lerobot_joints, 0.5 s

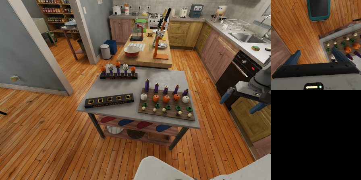R joints 13 7 107 0 66 -13, 487 -100 337, 0 0 -100, 0 100 0, 110. Torso joints 551. Base. Camera -5 187 745, 63 33 -70, 46 -89 0
{"j1.pos": 13.2, "j2.pos": 6.8, "j3.pos": 106.9, "j4.pos": 0.0, "j5.pos": 66.3, "j6.pos": -13.2, "grip.pos": 100, "t1.pos": 550.9, "forward.pos": 0.0, "left.pos": 0.0, "turn_left.pos": 0.0}

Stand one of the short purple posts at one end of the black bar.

{"j1.pos": 13.3, "j2.pos": 6.5, "j3.pos": 107.1, "j4.pos": 0.1, "j5.pos": 66.3, "j6.pos": -13.8, "grip.pos": 100, "t1.pos": 550.9, "forward.pos": 75.2, "left.pos": 6.3, "turn_left.pos": 16.8}
